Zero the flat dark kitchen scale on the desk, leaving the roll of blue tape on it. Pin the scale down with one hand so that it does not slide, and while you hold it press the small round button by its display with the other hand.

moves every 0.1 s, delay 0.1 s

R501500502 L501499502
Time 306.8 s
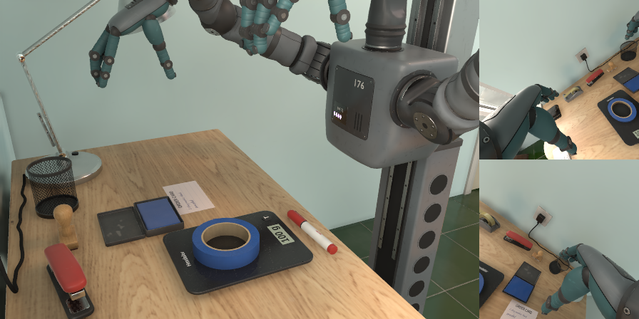C525 R457548440500600500408500460096t515488623i521606624m504606625r487607622l472604602e490532509 L516520376500600500592500540096t515512623i521394624m504394625r487393622l472396602e587517379

Lt507496501i500497499m500499500
Lt537473501i501491496m500491499r500496499
Lt558443487i503475486m500478495r498487495l497496497
Lt550418467i505470479m500461483r496472485l494491493
Lt510413453i505473478m500465479r496470480l490484486
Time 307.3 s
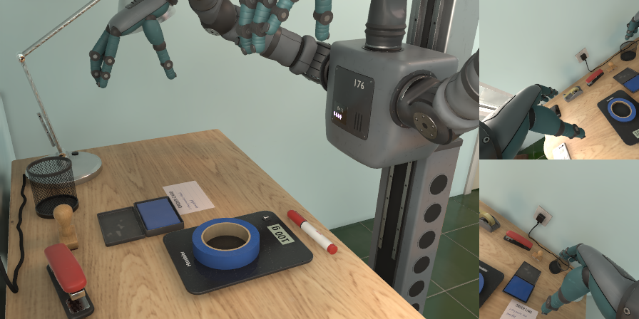C525 R457548440500600500408500460096t515488623i521606624m504606625r487607622l472604602e490532509 L516520376500600500592500540088t553488624i522385620m504383624r487388620l471395602e587517379

Lt485439464i503484485r497479484l491484485
Lm501491491r498490490l494489489
Lt488489494r499495495l497495494
Lt492496499l498497496
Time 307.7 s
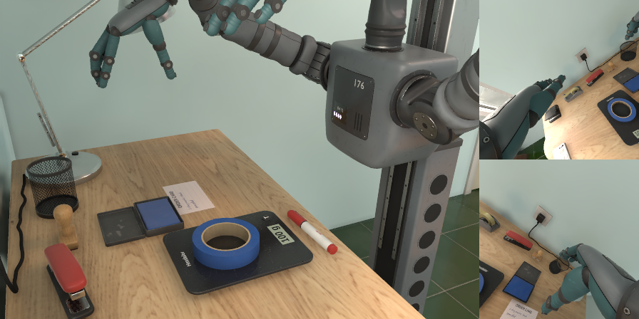C525 R457548440500600500408500460096t515488623i521606624m504606625r487607622l472604602e490532509 L516520376500600500592500540032t562400576i527358599m504347603r482357599l461379588e587517379

Rt507504501i500503499m500501500 Lt495498500i500499498l499497496
Rt537527501i501509496m500509499r500504499 Lt497498499l499498497
Rt558557487i503525486m500522495r499513495l497504497 Ll500498497
Rt550582467i505530479m500539482r497528485l494509493 Li500500499l500499499
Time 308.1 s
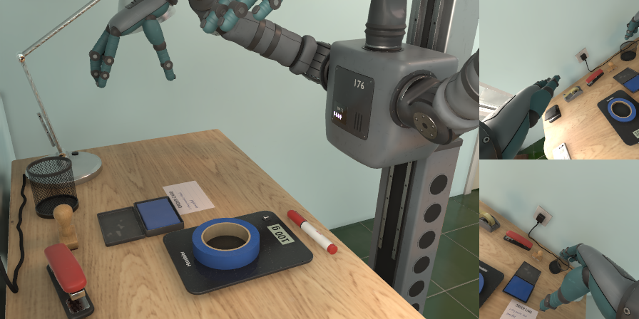C525 R457548440500600500408500460096t527495625i521609623m504609625r487608621l472604602e490532509 L516520376500600500592500540029t556397575i527358599m505346602r482355597l460378586e587517379

Rt510587453i505527478m500535479r496531480l490516486 Lt500500499i500500499l500498497
Rt485561464i503516485r496521484l491516485 Lt501500500
Ri501506494l494508492 Lt501500500i500499499
Rt488509495i499500500m501500500 Lt500500501i500496495
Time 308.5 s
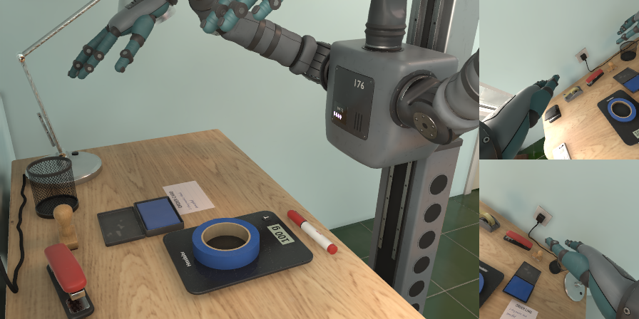C525 R457548440500600500408500460038t570592581i526639603m504650605r483640602l463617592e490532509 L516520376500600500592500540027t556396574i526361602m505346602r482355597l461378587e587517379

Rt495494506i493474520m500478515r500489509l499499501 Lt499500500
Rt492479512i490441528m500425517r503447521l502477512
Rt483465511i492420520m501400482r506409498l511438506
Rt471457500i497438506m502422455r507415458l515425477 Li501497496
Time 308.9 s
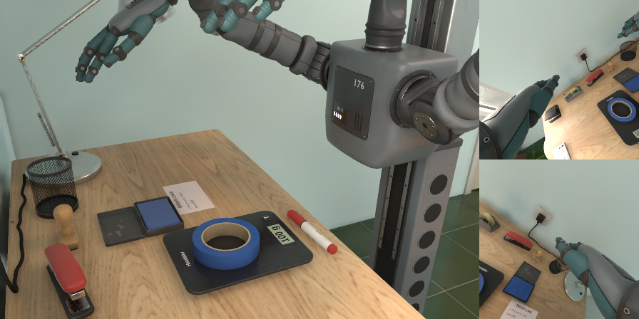C525 R457548440500600500408500460010t556593584i520615620m504621622r483624613l462613596e490532509 L516520376500600500592500540028t555396574i526360601m505346602r482355597l461379587e587517379

Rt473464493m502467456r505453450l511449457
Rt482479493m501494480r502489469l507483466
Rt492490498m500499494l503498487
Rt496497498m500500498r500500495l501500495 Li500497496
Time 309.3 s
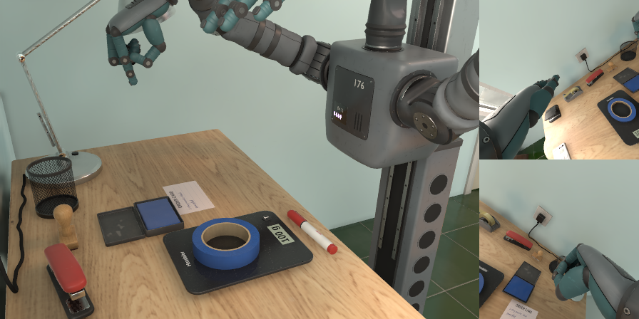C525 R457548440500600500408500460000t526549582i516554626m506544576r490540571l477539565e490532509 L516520376500600500592500540028t555396574i527360601m505346602r482355597l461379587e587517379

R506502500t497497499i501494498 L505506504500503500500
R516507499 L511517507500507500500
R527513497 L519528512500510500500
R536518495i500498500 L524538517500513500500
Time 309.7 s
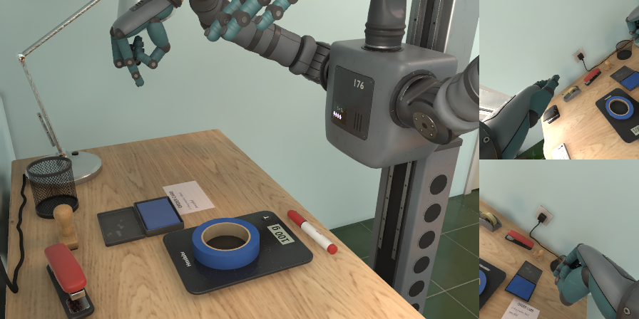C525 R460550440500600500408500460000t521545581i517549625m506544574r490540567l478539560e490533509 L518523377500600500594500535028t556396574i526360601m505346602r482355597l461379587e589520377

R540521495i500498500 L525543519500514500500
R540522495i499500500e500500499 L524545519500514500500
R539523495i500501500e502495498 L523546519500513500500
R538524496e501499494 L523547518500513500500
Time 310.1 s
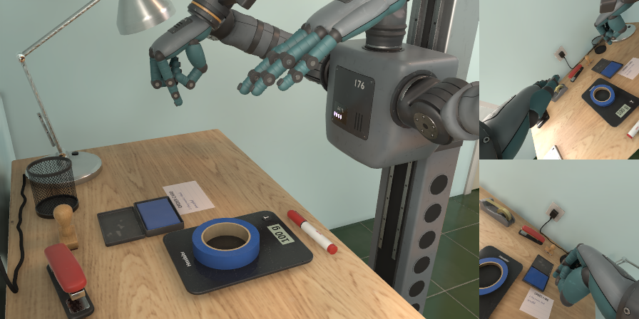C525 R477558437500600500408500460000t521544581i517547624m506544574r490540566l478539560e489535509 L529542384500600500599500516028t556396574i526360601m505346602r482355597l461378587e600536369

R538526495e503497490 L522547517500514500500
R537528495i500499500e504495490 L520547516500514499500
R535528496i500498500 L519548515500514499500
R533530496i500499500 L518549514500514500500
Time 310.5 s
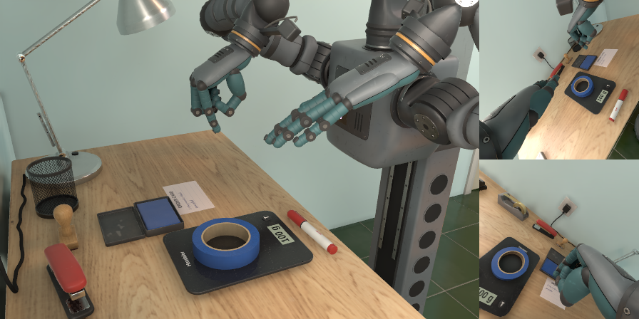C525 R495571434500600500408500460000t521544581i517548625m506544574r490540566l478539560e491533505 L539565392500600499600500492028t556396574i526360601m505346602r482355597l461378587e613559368

R531533496e505499482 L516549512500514500500
R528536497i500501500e506498482 L514550511500514500500
R523536498 L512550508500513500500
R518536499 L509548504500513500500
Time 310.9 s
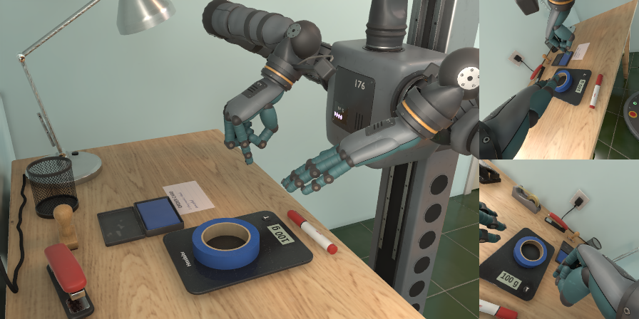C525 R506584432500600500408500460000t521544581i517547624m506544574r490540566l478539560e492533499 L545585396500600500596500474028t556396574i526360601m505346602r482355597l461378587e620573373

R512533499 L505542501500513500500
R507527500i500502501 L502534499500511500500e509511511
R504519501 L500524497500508500500e504507506
R502512501 L499515497499505500500e502502502
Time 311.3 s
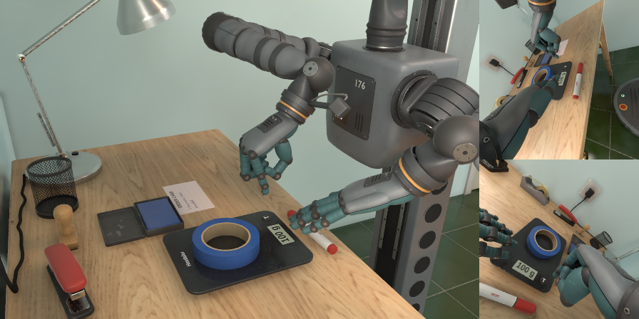C525 R512599431500600500408500461000t521544581i518546624m506544574r490540566l478539560e492539492 L548604396500600500590500456028t556396574i526359601m505346602r482355597l461378587e628581381

R501506501 L500508499e501501501
L501503501500501500500
R500500501
hold
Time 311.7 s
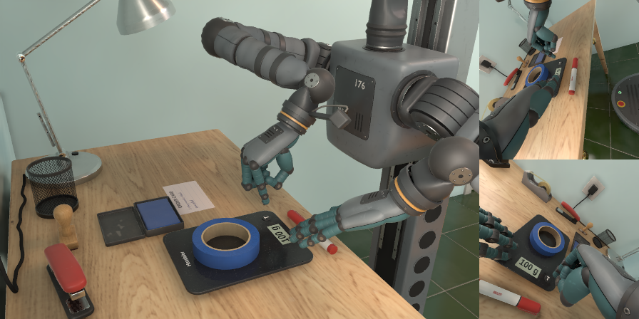C525 R513602431500600500408500460000t521544581i518548625m506544574r490540566l478539560e492541491 L547608395500600500588500452028t556396574i526359601m505346602r482355597l461378587e628582382

hold
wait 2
R500499502 L500498501l499499499
hold
R501499502 Ll500499498
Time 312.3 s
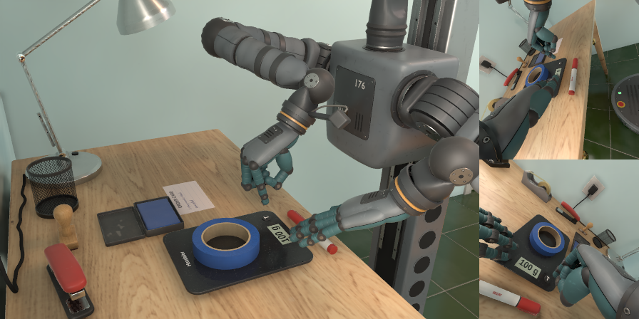C525 R513602431500600500408500460000t521544581i518548625m506544574r490540566l478539560e492541491 L547608395500600500588500452028t556396574i526359601m505346602r482355597l460378586e628582381

Ll500498498
hold
L501502502l500499499
R501503502 L502509503l500499498
R502505503 L503515503
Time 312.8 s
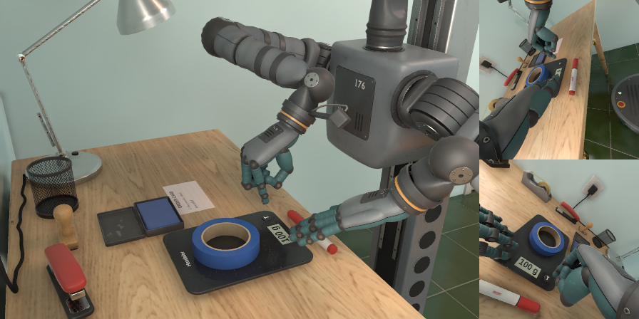C525 R513602431500600500408500460000t521544581i518548625m506544574r490540566l478539560e492541491 L547608396500600500588500452028t556396574i526359601m505346602r482355597l460377585e628582382

R502506503 L502517502
R502506502 L501517502l499499499
R502506501 L501514502l499498498
R501506501 L501511501
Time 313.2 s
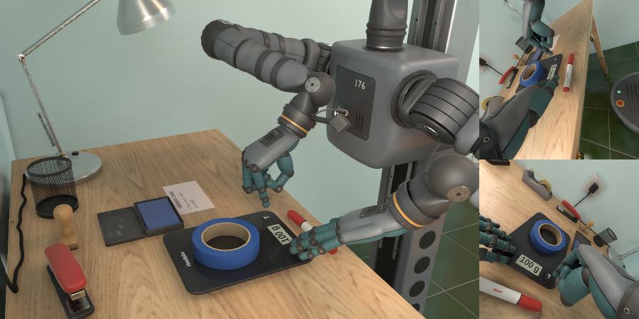C525 R513605432500600500408500460000t521544581i518548625m506544574r490540566l478539560e492542490 L548615396500600500588500452028t556396574i526359601m505346602r482355597l461378587e631583384

R500505501 L501510501l500498498
R500504501 L501510501i500498497m499502503e502494499
Lm499503504e500492496
Li500499498
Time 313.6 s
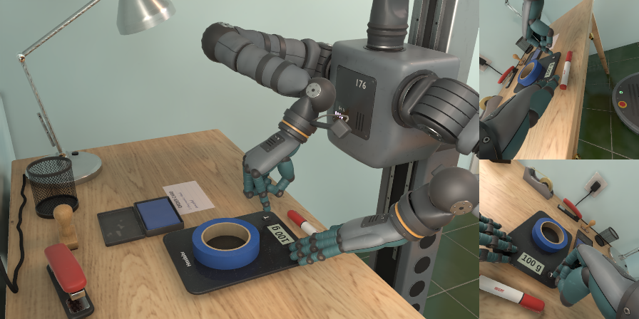C525 R514607432500600500408500460000t521544581i518548625m506544574r490540566l478539560e491543490 L548619396497600501588503452031t556396574i527357598m505343598r482354597l460376584e633584386

Lm499506506l500501501
Li500499498m499506506r500501501
R500501501 Li501499497l500501501
R500505501 Li501500497m499504505r500501501
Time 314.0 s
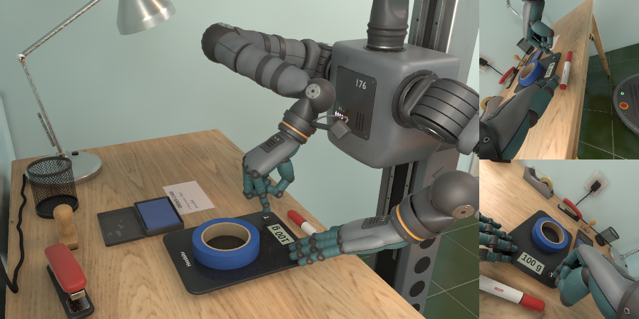C525 R513607432500600500408500460000t521544581i518548625m506544574r490540566l478539560e491544490 L548619396496600502587505452031t556396574i526357597m505344598r482355597l460377585e633584386

R501509501 Lm499507509
R501510501
R500509501 Li500501499m498506508r500502502
Ri499501500 Li499501502m498508509
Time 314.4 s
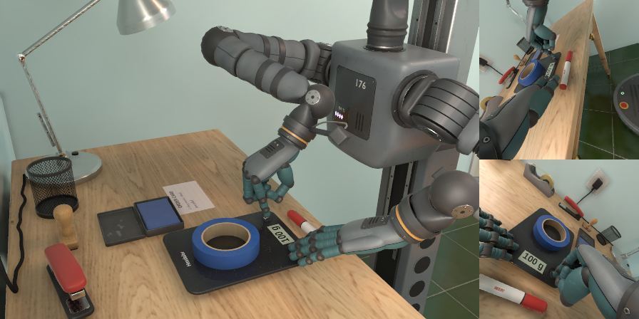C525 R513610432500600500408500461000t521544581i518547624m506544574r490540566l478539560e491545489 L548619396496600502588504452031t556396574i527357595m505344598r482355597l460377585e633584387

R501503501 Li499500502
R502493502
R502480502e503485503 Lm499510510r501502502
R502468502 Li500501502m498510511
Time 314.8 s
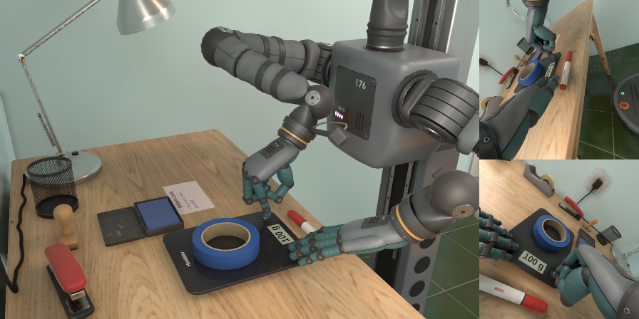C525 R513609432500600500408500460000t521544581i518546624m506544574r490540566l478539560e491545489 L548619396496600502587505452031t556396574i527357596m505344598r482355597l460377585e633584387

R504462503 Lm498510511r501502503
R506461504i500502501 Lr500501502
R507463504e507478505 Li500500501m498511512
R508466505e511471507 Lm498512512
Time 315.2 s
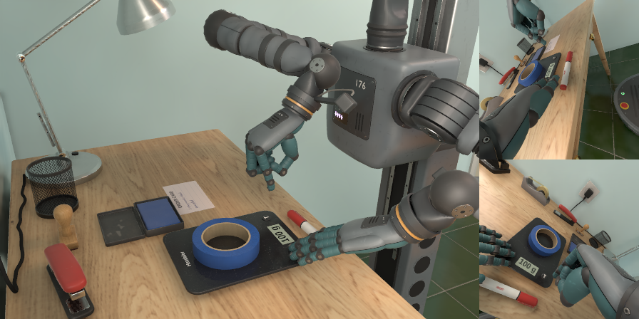C525 R515594433500600500408500460000t521544581i517546624m506544574r490540566l478539560e493536492 L548619396495600502587505452031t556396574i527357597m505345599r482355598l460377585e633584387

R509470505e512473506 Lm498512512
R509477504e510481504 Li500499499m498512513
R507483504e509484504 Li501500500m498512513r501500500
R505489503e508486504 Lm498513513
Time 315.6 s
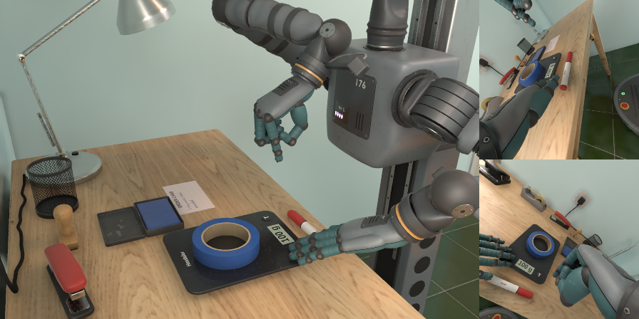C525 R519581434500600500408500460000t521544581i518548625m506544574r490540566l478539560e498526495 L548619396495600502587505452031t556396574i527356597m504345600r482356598l460377585e633583387

R503494502e507489503 Li500499498m498512513
hold
R500499501 Lm498513513
Li500499499m498512512
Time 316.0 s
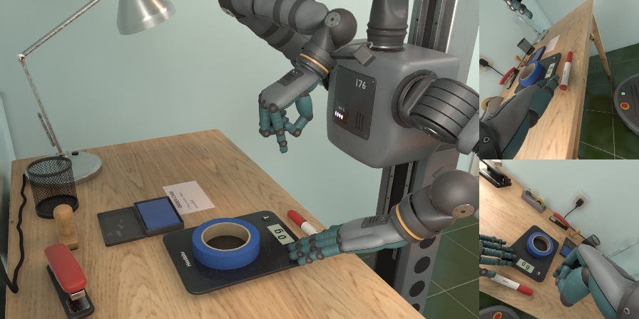C525 R520578435500600500408500460000t521544581i518548625m506544574r490540566l478539560e500521496 L548619396495600502587505452030t556396574i527357597m504345600r483355598l460377585e633584387

hold
L502503500m499513512r500500499
L503492500i500498497m499514513
L504480499m499514513
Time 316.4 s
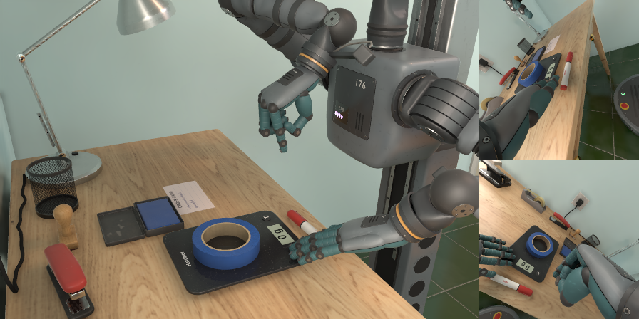C525 R520578435500600500408500460000t521544581i518548625m506544574r490540566l478539560e500521496 L548618396496600502587505452030t556396574i527356596m504346602r483356598l460377585e633584387

L506468499i500499498m499512510e492494489
L508460498m500501501e491496490
L511458496i500498498m501492493e492496491
L514462494i500498498m501490491
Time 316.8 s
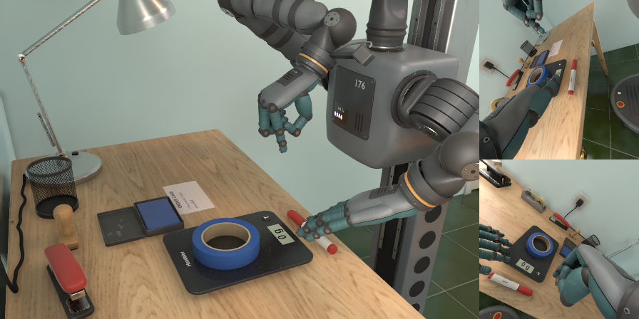C525 R520578435500600500408500460000t521544581i518548625m506544574r490540566l478539560e500521496 L550604395499600500588501452024t556396574i527357598m503358612r483355597l460377585e631582383

L514469494i500498497m501492492
L512477495m500495495
L509485497m500497497
L506491498i500498498
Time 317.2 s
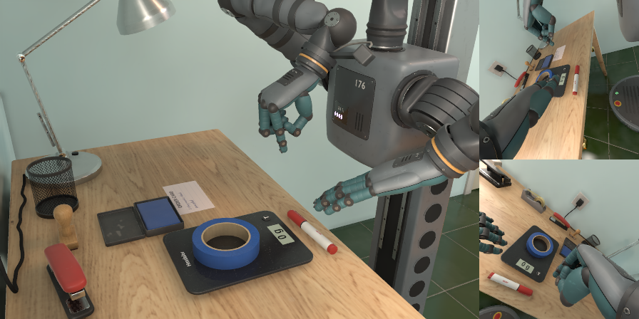C525 R520578435500600500408500460000t521544581i518548625m506544574r490540566l478539560e500521496 L556591392500600500588500452029t556396574i526357598m504348603r483355597l460377585e629580381

Li500498498
Li501498497
hold
hold
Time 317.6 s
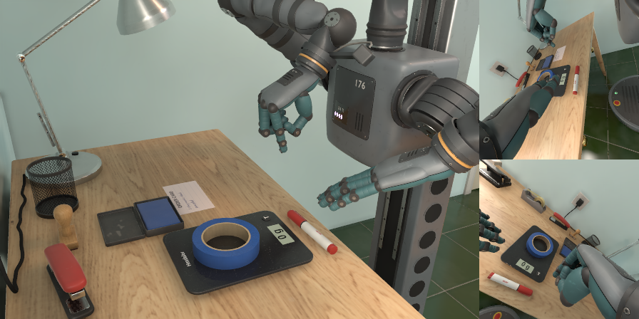C525 R520578435500600500408500460000t521544581i518548625m506544574r490540566l478539560e500521496 L557590391500600500588500452030t556396574i527356597m504347602r483355597l460377585e629580381

Li500498498
Li500498498
Li500498497
hold
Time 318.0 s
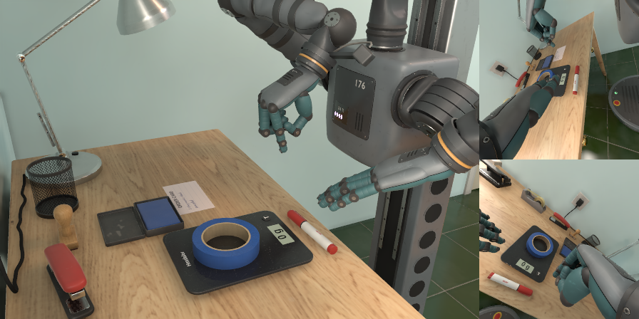C525 R520578435500600500408500460000t521544581i518548625m506544574r490540566l478539560e500521496 L557590391500600500588500452030t556396574i527356596m504347602r483355597l460377585e629580381

hold
L501500501i500498498
Li500498498
Li500498497
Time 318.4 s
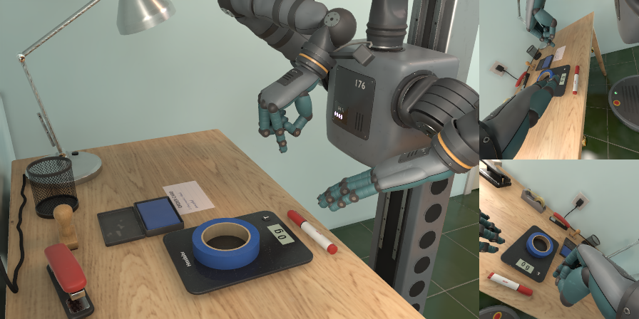C525 R520578435500600500408500460000t521544581i518548625m506544574r490540566l478539560e500521496 L557590391500600500588500452030t556396574i527356596m504347602r483355597l460377585e629580381

Li500499498
hold
Li500498498
hold
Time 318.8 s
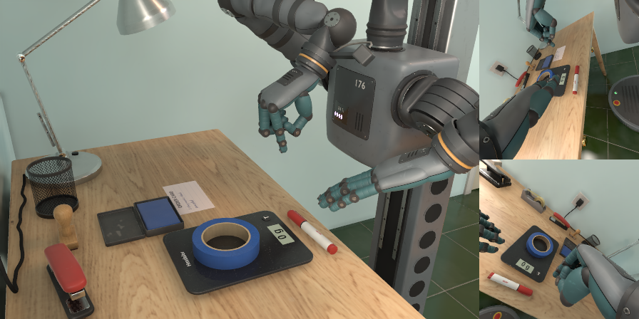C525 R520578435500600500408500460000t521544581i518548625m506544574r490540566l478539560e500521496 L557590391500600500588500452029t556396574i527357598m504347602r483355597l460377585e629580381

hold
Li500499498
Li500500499
Li500501501
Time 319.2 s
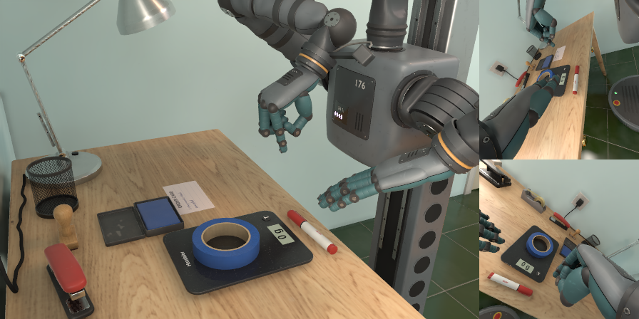C525 R520578435500600500408500460000t521544581i518548625m506544574r490540566l478539560e500521496 L557590391500600500588500452030t556396574i527355595m504347602r483355597l460377585e629580381

hold
hold
hold
hold
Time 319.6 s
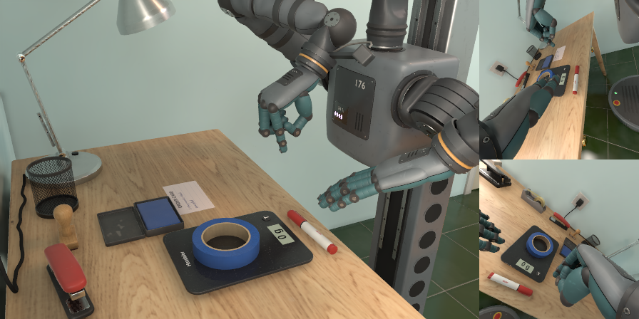C525 R520578435500600500408500460000t521544581i518548625m506544574r490540566l478539560e500521496 L557590391500600500588500452030t556396574i527355595m504347602r483355597l460377585e629580381

done
